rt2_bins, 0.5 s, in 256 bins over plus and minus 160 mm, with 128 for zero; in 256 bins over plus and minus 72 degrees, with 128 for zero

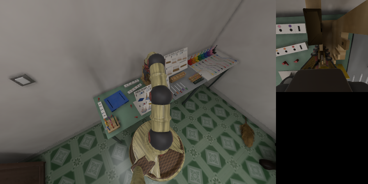R 645 -414 77, 1 0 -100, -8 -100 0, 5. Camera 39 144 970, 46 -33 -82, -58 -82 0

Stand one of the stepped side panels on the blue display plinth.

0 126 153 155 128 128 129 255
